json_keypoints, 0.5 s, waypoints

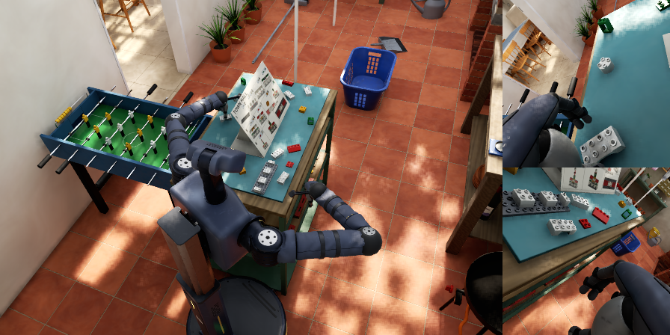R 474 -57 940, 1 1 -100, 65 76 1, 44, tips 15 17 124, 24 77 126, 6 76 125, -10 40 66, -21 39 59. L 585 659 934, 0 1 -100, -51 -86 -1, 56, tips 15 -11 124, 23 -83 126, 7 -82 125, -10 -40 66, -21 -39 59. Base. Camera -373 -751 2437, 40 51 -76, 73 -68 -7
{"right": {"points": [473.0, -58.4, 1060.3, 452.9, -81.4, 939.9, 494.6, -32.7, 940.7], "thumb": [14.8, 17.1, 124.4], "index": [23.7, 76.6, 125.8], "middle": [6.1, 76.0, 125.5], "ring": [-9.7, 40.3, 65.7], "little": [-21.5, 38.9, 59.5]}, "left": {"points": [584.7, 657.9, 1053.8, 565.2, 625.8, 933.6, 604.4, 691.3, 934.0], "thumb": [15.0, -11.2, 124.3], "index": [23.4, -82.7, 125.8], "middle": [6.5, -82.3, 125.4], "ring": [-9.7, -40.0, 66.0], "little": [-21.4, -39.0, 59.4]}, "base": [0.0, 0.0, 0.000]}

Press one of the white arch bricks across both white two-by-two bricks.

{"right": {"points": [473.0, -58.5, 1060.3, 452.8, -81.6, 939.9, 494.7, -32.6, 940.7], "thumb": [14.8, 17.2, 124.4], "index": [23.7, 76.7, 125.8], "middle": [6.1, 75.8, 125.5], "ring": [-9.8, 40.4, 65.8], "little": [-21.3, 38.9, 59.5]}, "left": {"points": [586.3, 652.2, 1033.8, 578.1, 638.6, 913.7, 594.6, 667.0, 913.8], "thumb": [15.1, -30.2, 124.4], "index": [23.4, -61.7, 125.9], "middle": [6.5, -62.7, 125.1], "ring": [-9.7, -40.0, 65.8], "little": [-21.2, -39.1, 58.6]}, "base": [0.1, 0.0, 0.000]}
